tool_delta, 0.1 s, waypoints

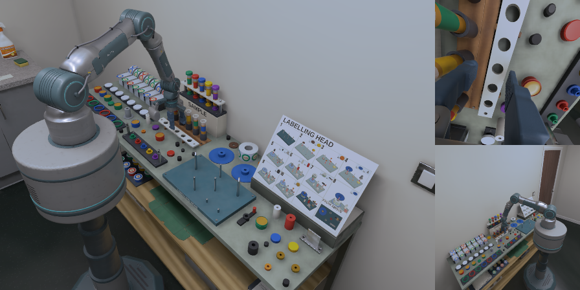R -216 979 1462, 0 100 0, -75 0 -66, 56. Base. Camera 1902, 1 60 80, 100 -2 0

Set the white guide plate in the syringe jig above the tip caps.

R500500523500500501500 B500499500
